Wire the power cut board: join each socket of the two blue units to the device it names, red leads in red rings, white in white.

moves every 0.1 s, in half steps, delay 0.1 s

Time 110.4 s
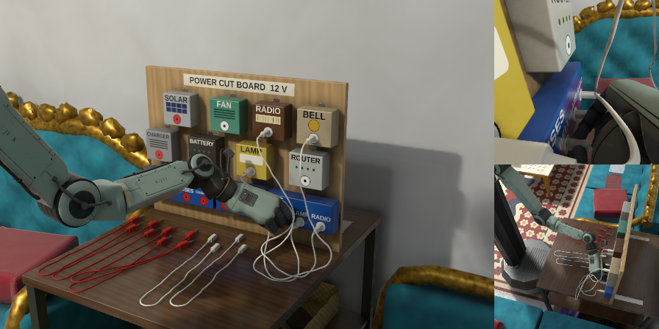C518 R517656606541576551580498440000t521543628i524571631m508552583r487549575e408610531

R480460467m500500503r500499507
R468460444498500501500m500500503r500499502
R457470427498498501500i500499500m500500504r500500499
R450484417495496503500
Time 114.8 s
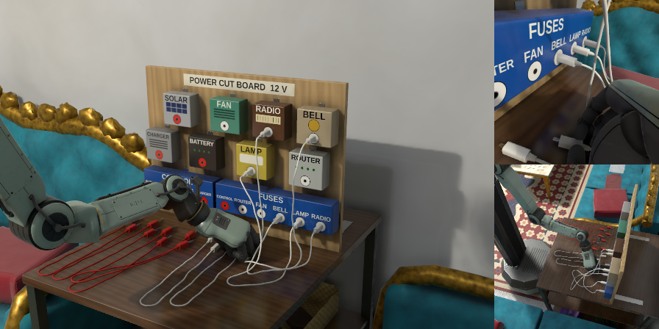C518 R494676601521589540592497461000t523544628i526569631m508552586r487549576e396618522

Rt502511495i502488494m500500496r500500497
Rt502509496i502490495m500500496r500501497
Rm500500496r500501497
Rm500500496r500501497
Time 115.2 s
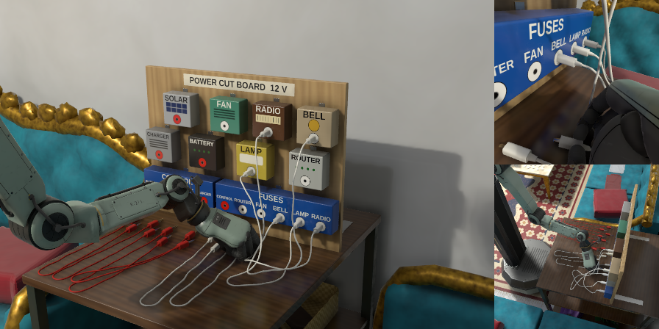C518 R494676601521589540592497461000t522544628i525569631m508552581r487549572e396618522

hold
R500498500t501510495m500501498r500501497
R499486498
R497470495
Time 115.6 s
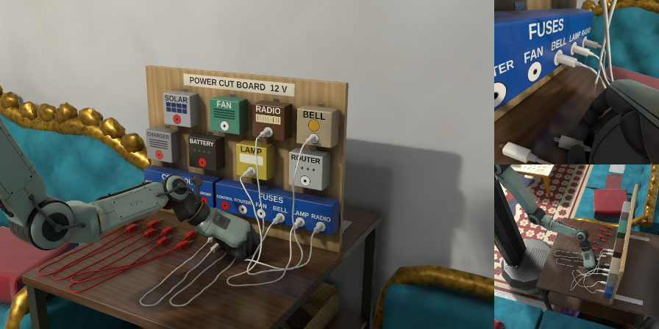C518 R493675601520589540592497461000t522544628i525569631m508553577r487550569e396619522

R491452485m500501499r500501499
R482440471
R468446451t502511495i502488494
R455458433t502513494i502486492
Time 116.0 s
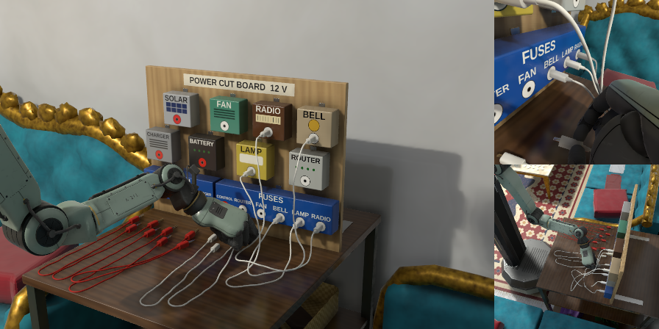C518 R491664596521589541592497461000t522544628i525570632m508554576r487551567e391622516

R452464425t502515492i502484490
R455460426t503517491i504482489
R472444436t503519489i501480487
R493428448t504521487i497480486
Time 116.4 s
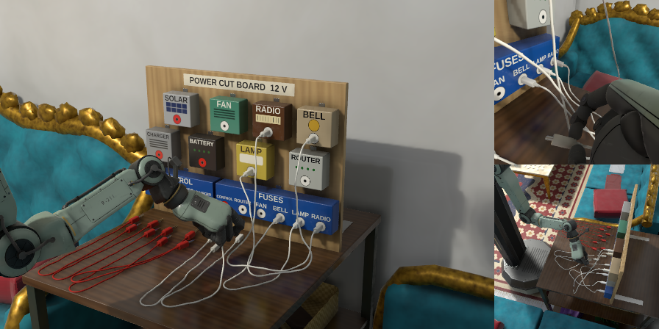C518 R480655580521589541592497461000t521545629i528569632m508554576r487552567e381626504

R513418461
R526414470
R537412474t504522486i504479486
R543416478
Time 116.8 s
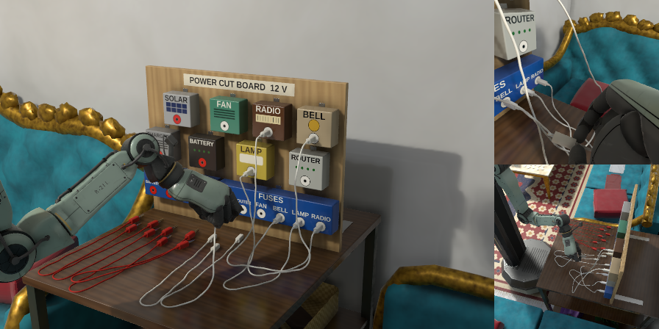C518 R484637572521589541592497461000t521545629i525568631m508554576r487552567e386625506

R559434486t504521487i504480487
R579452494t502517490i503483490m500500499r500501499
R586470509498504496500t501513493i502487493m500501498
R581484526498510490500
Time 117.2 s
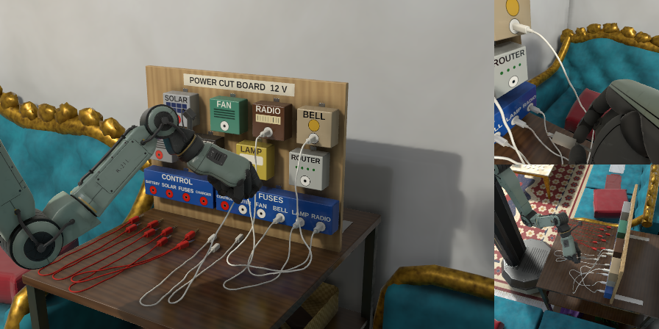C518 R499623570521589540592497460000t520545629i525568631m508554575r487552567e400620513

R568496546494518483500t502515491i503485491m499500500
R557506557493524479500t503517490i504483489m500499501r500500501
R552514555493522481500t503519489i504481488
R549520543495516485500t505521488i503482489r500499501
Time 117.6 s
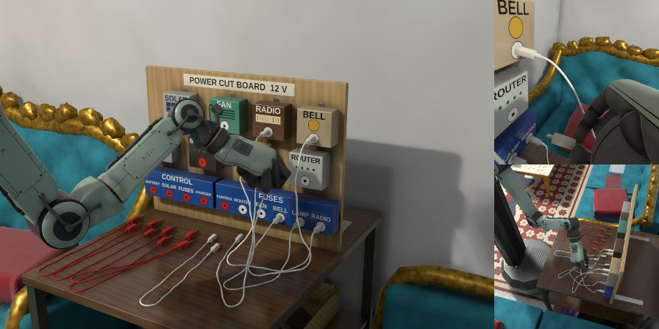C518 R514623579535588533585485449000t519547628i525565629m508554575r487552567e407614523

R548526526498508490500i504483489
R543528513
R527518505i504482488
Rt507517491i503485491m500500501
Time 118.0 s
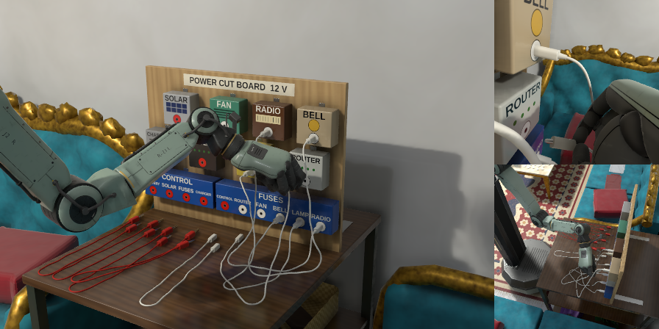C518 R525628584542586529581480445000t518548627i525564629m508554575r487552567e412610527

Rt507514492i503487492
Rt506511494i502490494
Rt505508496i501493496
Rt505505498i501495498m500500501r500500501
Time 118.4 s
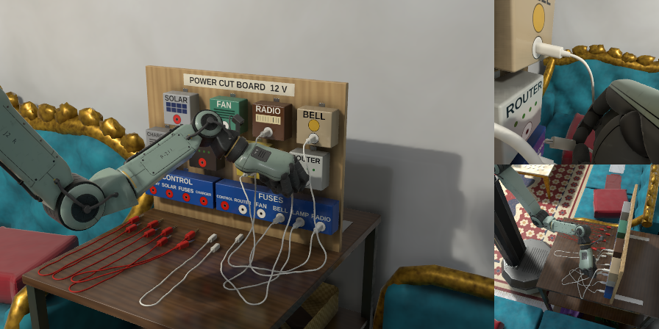C518 R525628584542586529581479445000t518548628i525564630m508554576r487552567e411610527

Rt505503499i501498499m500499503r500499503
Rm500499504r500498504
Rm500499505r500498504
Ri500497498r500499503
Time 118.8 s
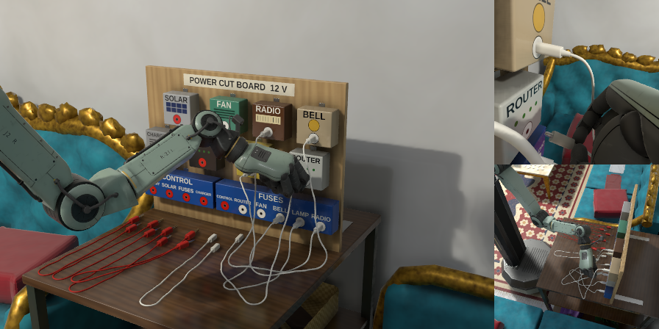C518 R525628584542586529581479445000t521547628i526565631m508553579r487550571e411610527

R494502487501502502500t502505498i500496498
R478504457500504504500i500495498
R463504431501504506500t502506497r500500499
R458504420501504506500t502507497i501494497m500500499
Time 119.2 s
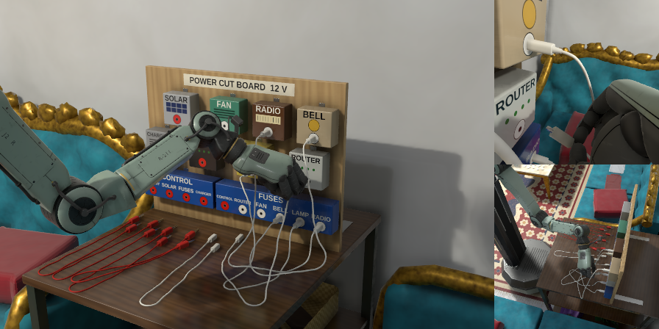C518 R522629578541587528580481443000t521547629i525565631m508552582r487549573e408614522

R458506420501506506500
R459510422500506509500t502508496i501493496
R461514421500504509500
R462520423499504507500t502509495i502492495
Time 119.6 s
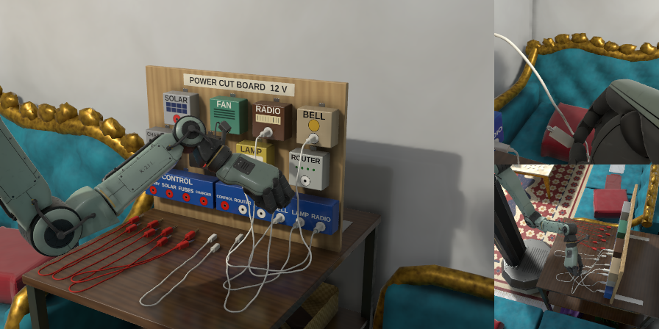C518 R512630561537589528579486440000t521547629i525565631m508552581r487549572e399620512

R465530426499506507500
R470542430500506509500t502510495i502491495
R474554435502506508500t502511495
R477560440501506506500t502511494i501490494m500501499r500501499
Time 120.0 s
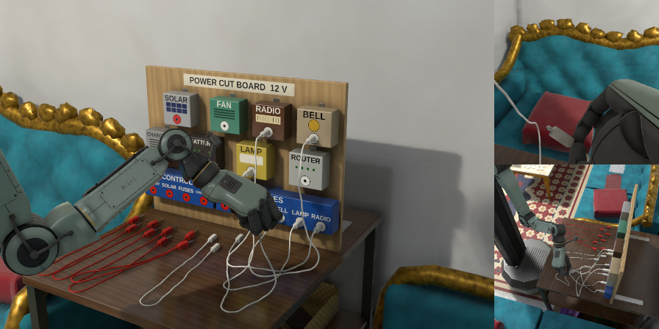C518 R505638544533591527577491437000t522547629i526565631m508552581r487549572e390624503

R477560442499506507500m500501497r500501498
R477560442499506507500i502489494r500501497
R481562445501506506500i502490494m500500497r500501497
R488564459500504504500m500500498
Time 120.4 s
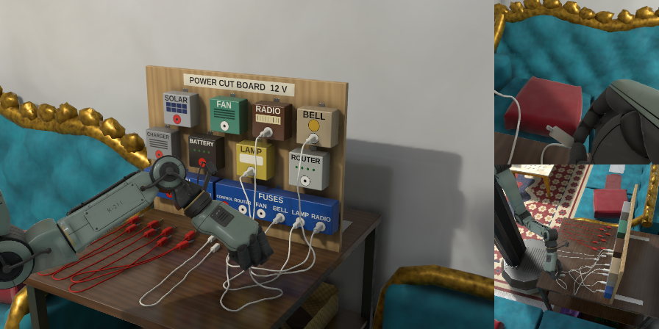C518 R499652531529592526575495434000t521548629i525565631m508553578r487551569e382627497

R496562478500502504500m500501498
R505554496499502503500
R511546508t503512493i503488493
R514542516t502510494i502490494r500501499
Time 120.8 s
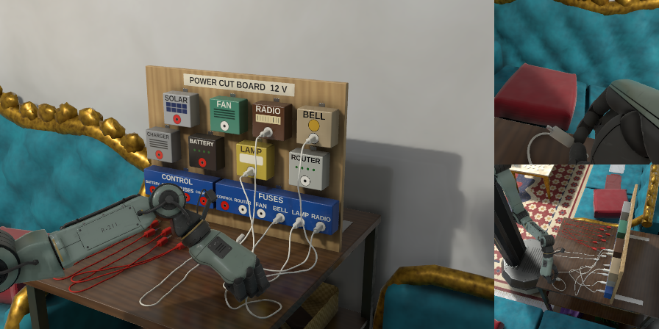C518 R499665527527593525574497432000t521548629i525565631m508554576r487551568e381627496

R512538516
R510532513t502511494
R508526512
R505520511
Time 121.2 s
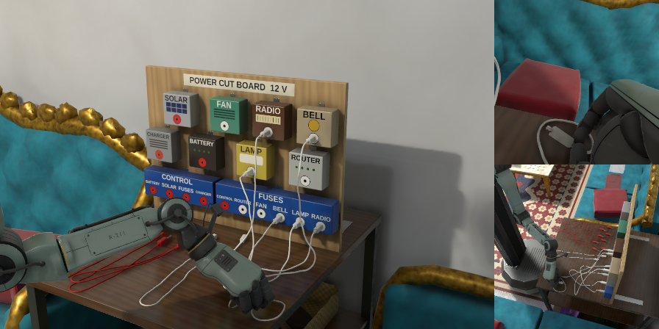C518 R502673530527593525574497432000t520547629i525565631m508554576r487552567e383626497

R503514507
R502506504
R501502502
hold
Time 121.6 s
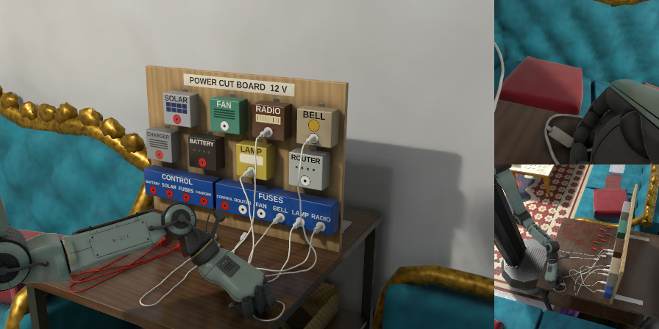C518 R503676532527593525574497432000t521547629i525565631m508554576r487552567e384626498

hold
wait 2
Rt503507496i502493496m500499502r500499502
Rt502500498i500501498m500498507r500497507
Rt502493500i499507499m500499509r500498507
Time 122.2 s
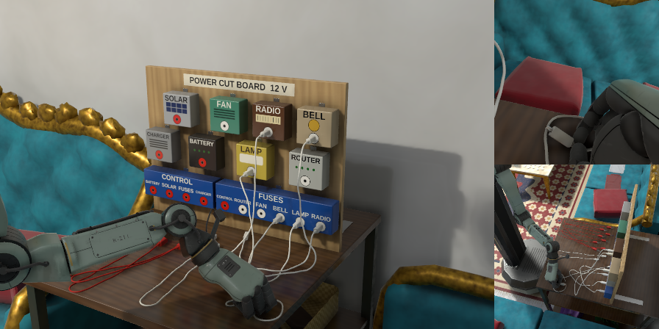C518 R503676532527593525574497432000t521547629i525565631m508554577r487551568e384626498

Rt501492500i498509500r500497509
Rt500492501m500500503r500499506
Rt500497501m499500503r500499505
Rt500499500
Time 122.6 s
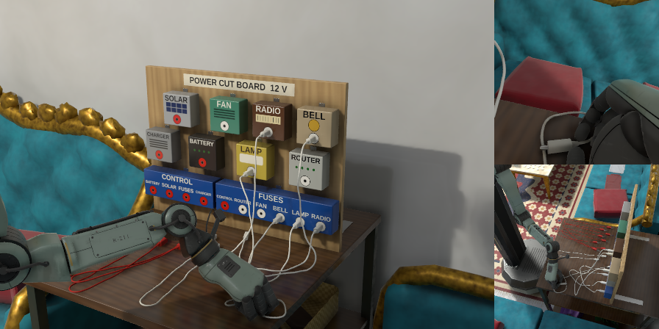C518 R503676532527593525574497432005t522539629i524573631m508553585r487548578e384626498

Rm500500503
Rm500500502
Rm500500502
hold
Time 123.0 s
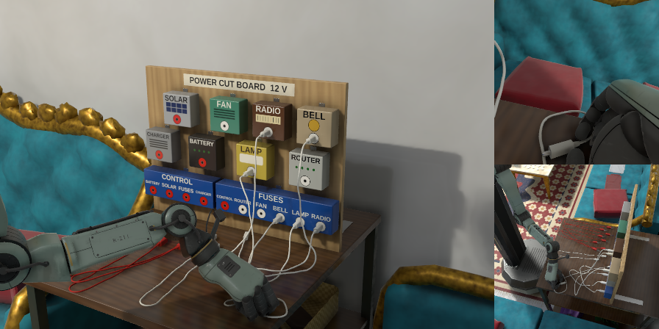C518 R503676532527593525574497432005t522539628i524574631m508552589r487548580e384626498

hold
R500490500500496500500
R501482502502492499500
R502488504502482499500
R504496503502472499500
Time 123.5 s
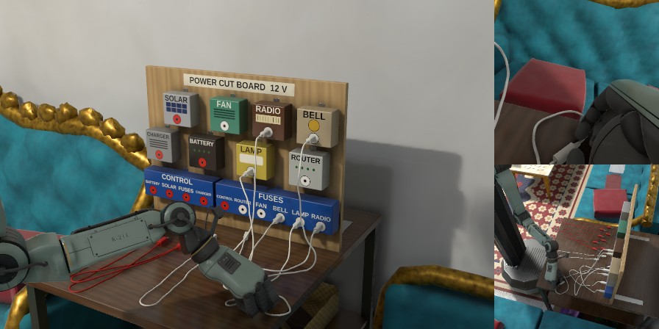C518 R503673533526592528579497438005t522539628i524574631m508552589r487548580e383626497

R502500504502468499500
R503500505502466499500
R503500507502466499500
R503500505502468499500
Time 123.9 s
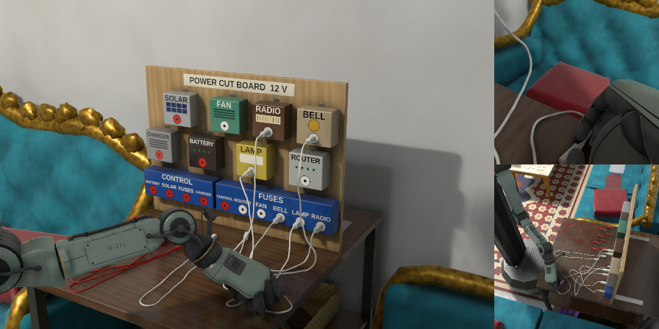C518 R503673534518592535592497460005t522539628i524574631m508552589r487548580e382627495

R503500505504468498500
R504500505503468496500t500500501
R504502505501472497500
R503508505502476499500
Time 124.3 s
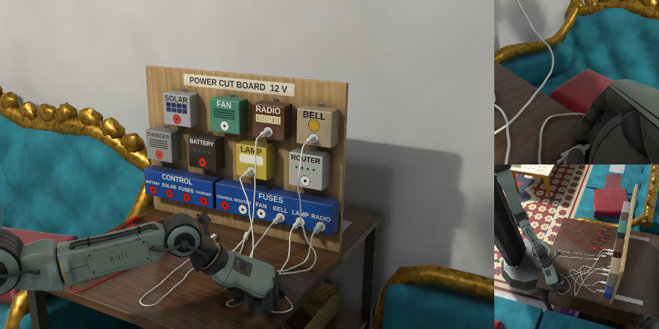C518 R504673535511591539598496483005t522539629i524574631m508552589r487548580e384626494

R501516502
R500516500500496500500
R498512501i500499500
hold
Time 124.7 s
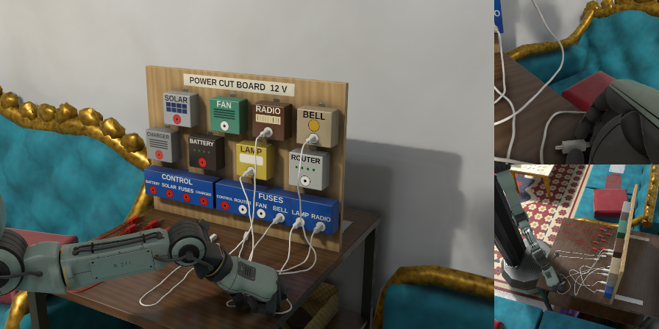C518 R504676536508591540599496489005t522539629i524574631m508553589r487548580e385626494

hold
hold
Rt500503500i501496500
Rt500504500i501495500
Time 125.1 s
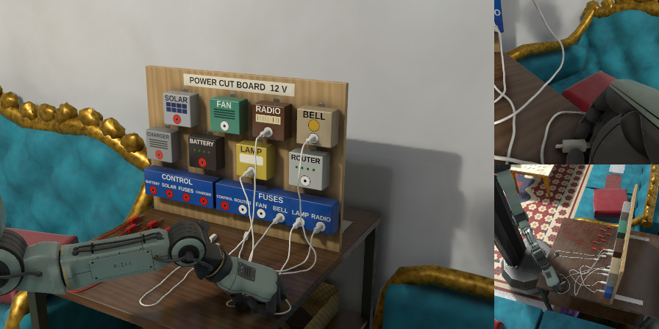C518 R504676536508591540599496489004t522540629i524573631m508553589r487548580e384626494

Rt500504500i501495500
Rt500500499i500499499
Rt501509495i502491495m500500498r500501498
Rt502517491i503484490m500500496r500500496
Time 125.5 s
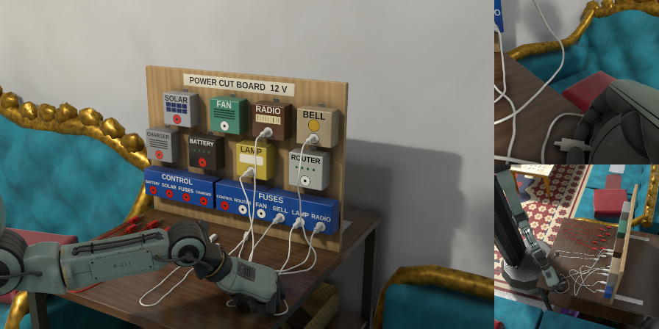C518 R504676536508591540599496489000t523542628i525569630m508553589r487548580e384626494

Rt503521488i504480488
Rt501516491i502484491m500500496r500500496
Rt501512494i502488494m500500496r500500497
Rt500509496i501491496m500500496r500500497
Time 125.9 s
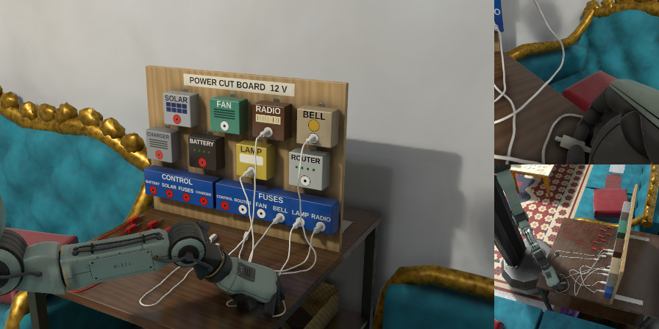C518 R504676536508591540599496489000t523543628i526569630m508553583r487549574e384626494

Rm500500496r500501497
Ri500490495m500500496r500501497
hold
Rt501510495i502490495m500500497r500501497
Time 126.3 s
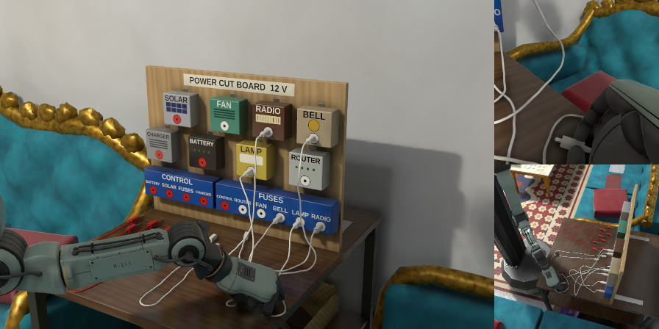C518 R504676536508591540599496489000t523543628i524569630m508553579r487549571e384626494

hold
R500500500m500501498r500501497
hold
hold
R501484497
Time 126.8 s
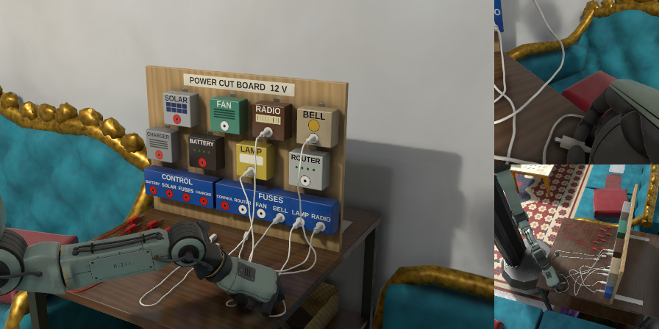C518 R504676536508591540599496489000t523543628i525569631m508554576r487551568e384626494

R499466494
R498446492
R496430495
R492420515t501511495i502489495r500501500
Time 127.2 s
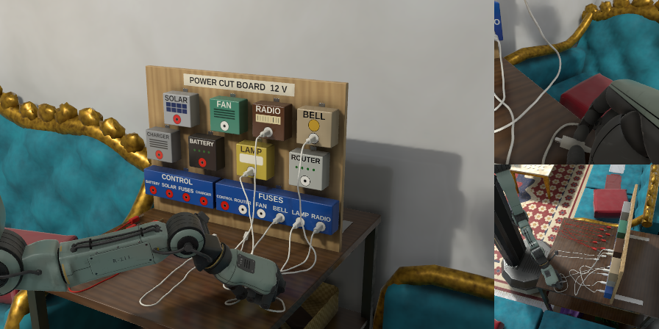C518 R503667535508591540599496489000t523543628i525569631m508554576r487551567e384626493

R489416538t501513493i502487493
R488416550t502515492i503485492
R490418555t502517490i504483490
R496422557t502519489i504482489
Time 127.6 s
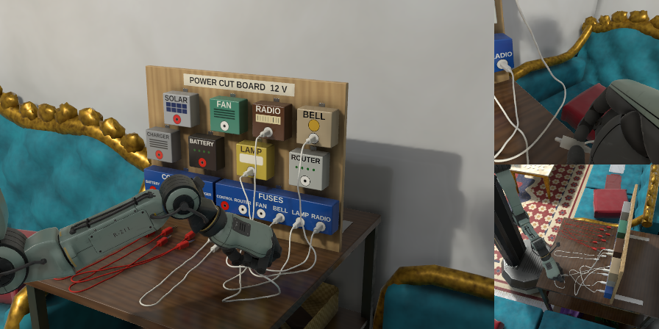C518 R501649543509591540599496488000t523543629i524568631m508554576r487552567e388626496

R502424561t502521487i504480487
R510428564
R514432568
R520438572t502521488
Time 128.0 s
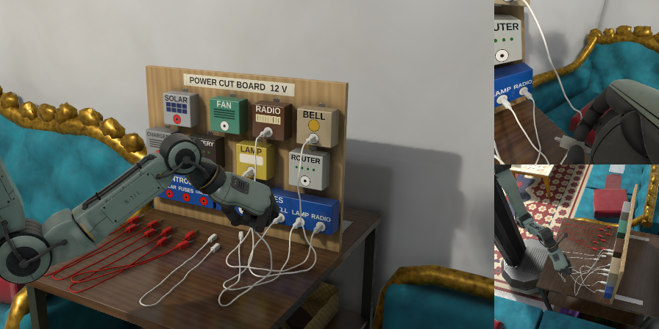C518 R502632556509591540599496489000t523543629i525568631m508554576r487552567e398622504

R525446572500502500500
R525466559501514497500
R524484546500528496500t502520489i503481488
R524496542500534496500t501516491i502484491m500501499
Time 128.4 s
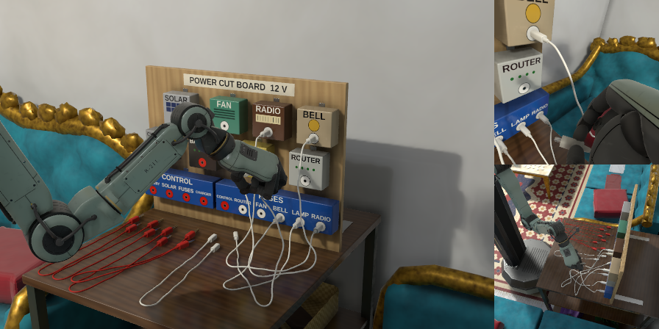C518 R507623570512591539598495481000t523543629i525568631m508554576r487552567e407617514

R526502541499534494500t502518490i503483489
R528506540499534494500t502520488i503481487
R529506539499534494500t502521488i502480487
R531510534500528496500t502521487
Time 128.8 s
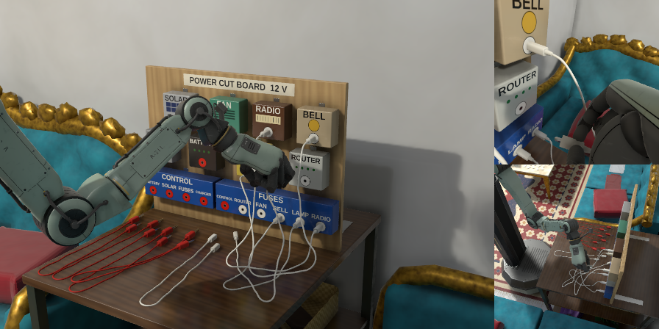C518 R514623579525591534589492456000t523543629i524568631m508555575r487552567e410613523

R537516527500520496500
R541522516499510498500t502522487i504479487
R542524509
R525516502
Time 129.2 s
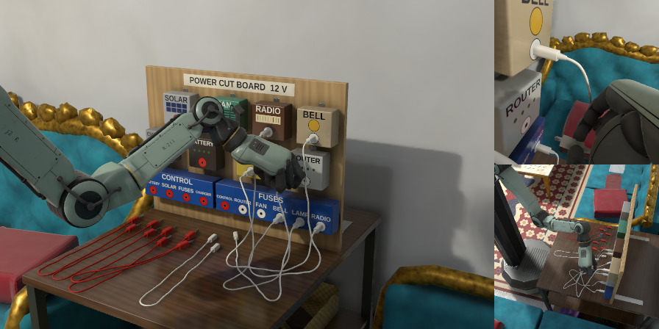C518 R523627584531590530583490445000t523543629i525568631m508555575r487552567e415608529

R508506498
Rt502521488i504480488
Rt501517491i503484491r500501499
Rt501513494i502488494m500500499r499501498
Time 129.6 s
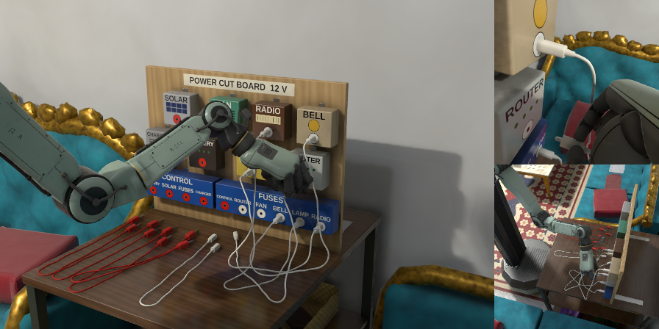C518 R525628584531590530583490445000t523543629i525568631m508555575r487552567e416607529

R500500500t501511494i502489494r500501499
Ri501489494
Rm500500501r500500501
hold
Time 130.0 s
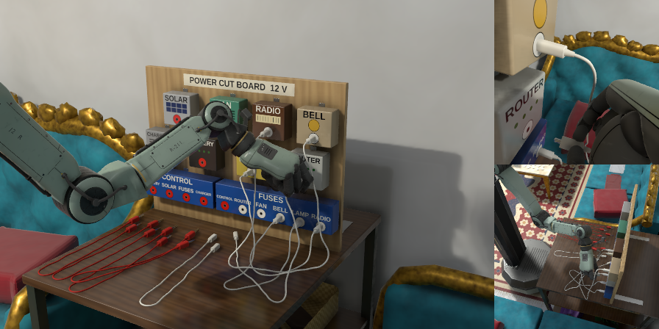C518 R525628584531590530583490445000t523543629i525568632m508555574r487553566e416607529

R506500508
R515500522500502500500
R518500529500504500500
R516500530
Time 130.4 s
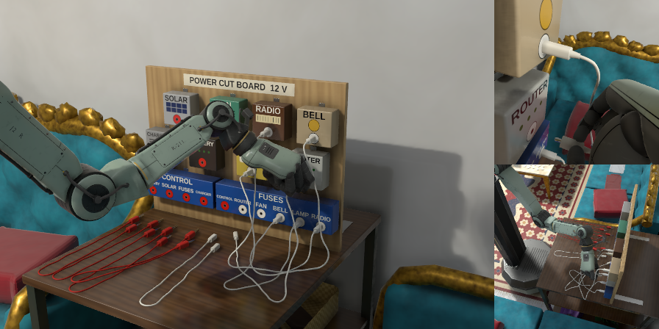C518 R527628587532590530582490444000t523543629i524568631m508555575r486553567e418604532

R514500525500502500500
R509498515
R505498511t501513493i502488493r500499500
R504498509t501512494
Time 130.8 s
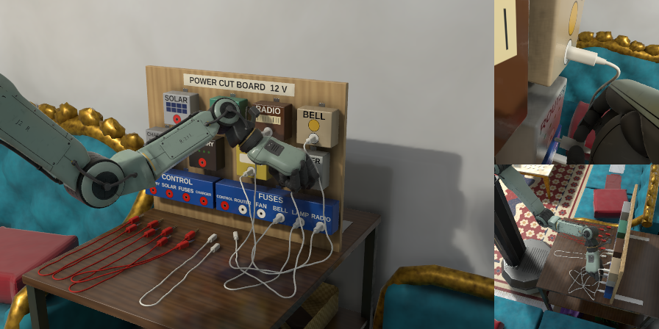C518 R530629592532590529582490443000t523543629i524568631m508555575r486553567e421601535

R504498509i502489494
R506498508i502488493
R504498509t502515492i503486492
Rt503517491i504484490m500499500
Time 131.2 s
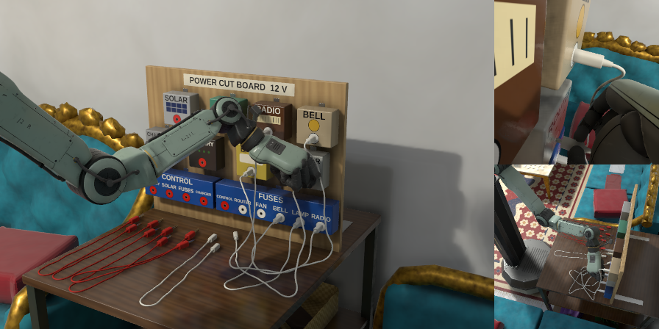C518 R531628593532590529582490443000t521543629i524568631m508555575r486552567e422600536

Rt503519490i504482489
R503500505t504521488i505480487
Rt504523487i505478486
hold
hold
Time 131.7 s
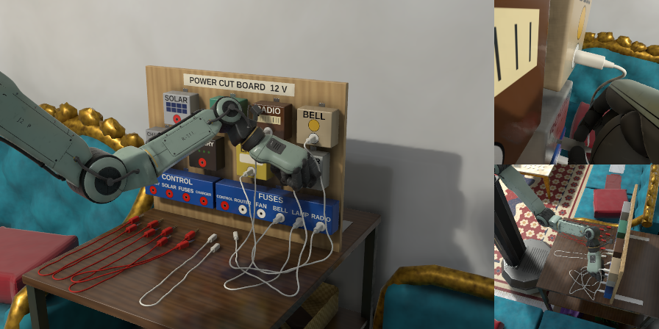C518 R531628593532590530582490443000t521543629i524568632m508554575r486552567e422600536

R501500506512500492500t505525485i506476484
R499500507526500484500i506476483
R498498505531498481500t505525484
R498496505527498483500
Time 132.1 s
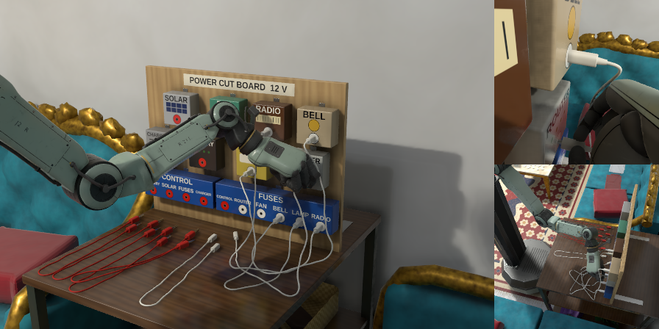C518 R531628594538583540581491442000t521544629i524569632m508554575r486552567e417606531

R499496507517500490500
hold
R505496515504502498500
R509498524502504499500
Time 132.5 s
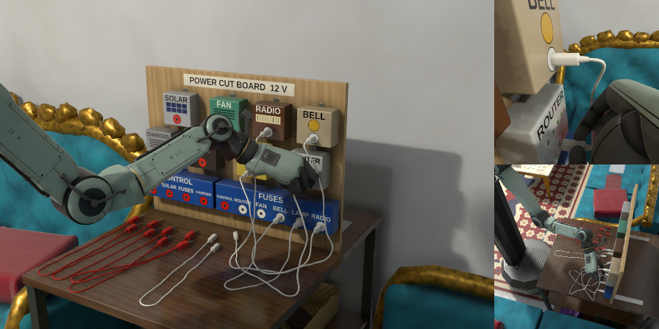C518 R531628595543576548580492441000t520544629i524569632m508554575r486552567e415607529

R512498530501506497500
R514500531499506498500
hold
R510498522
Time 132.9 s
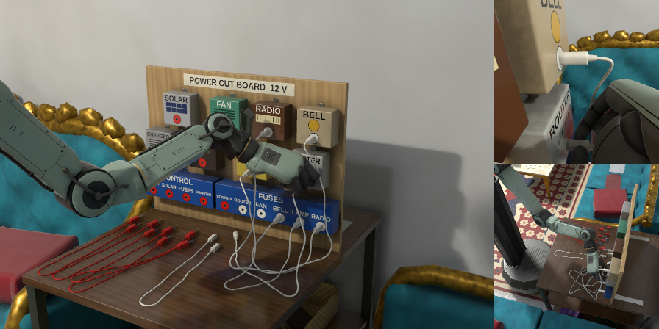C518 R532628597546576546577491437000t518545628i524569632m508554575r486552567e417605532

hold
hold
R505498511t507521489i505477485m500500501r500500501
R501498502t506510495i503489492m500499506r500498506
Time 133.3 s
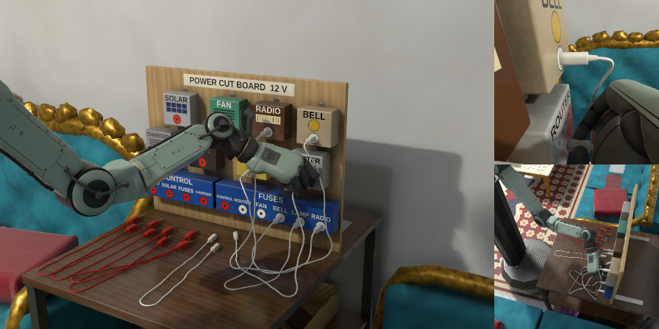C518 R532628597546576547577492437000t518545628i524569632m508554576r486552567e416605532

R500498500500500500500t504496500i500503497m500498509
R498496501t504491501i499508498m500500507r501497509
R490476489t503490502i498508500m500500508r500498510
R481462469i498506500m500500506r500499509
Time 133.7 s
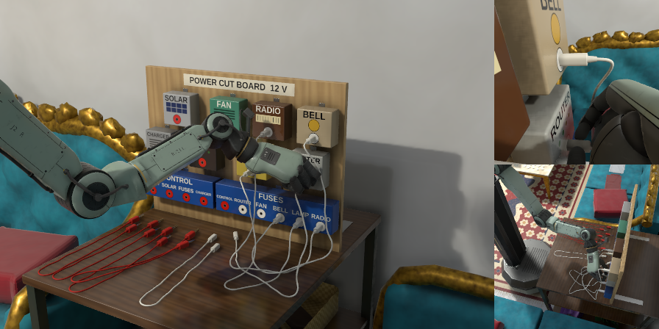C518 R531626597546575547577492437008t522538629i524576630m508553585r487548577e415607531

R466462445t500498500i500502500r500500504
R454470429r500501500
R441488426i500499500r500500498
R430500431
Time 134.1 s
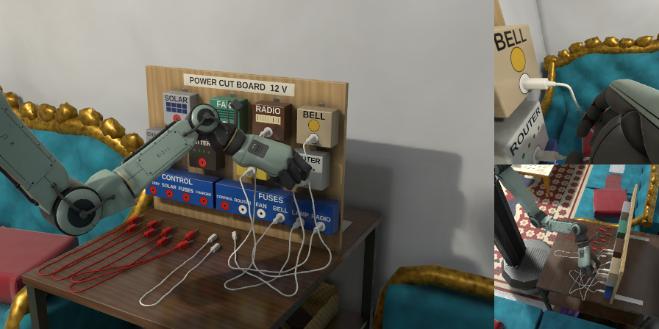C518 R521619582546575547577492437010t522535629i524578630m508552589r486548581e407614522

R425508438r500500499
R421510449
R415514478
R409518507
